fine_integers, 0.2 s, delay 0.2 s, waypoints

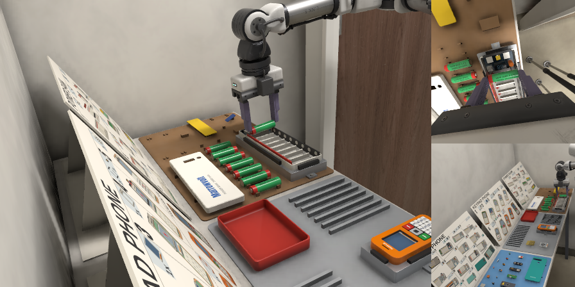R 579 -264 65, -6 -3 -100, -91 -41 6, 64. Base. Camera 670 556 405, 3 -90 -43, -99 2 -10
57940,-26447,6513,25982,-16707,-538,6390,0,0,0

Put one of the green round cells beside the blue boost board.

58144,-26251,5913,25977,-16723,-583,5410,13,-48,-4
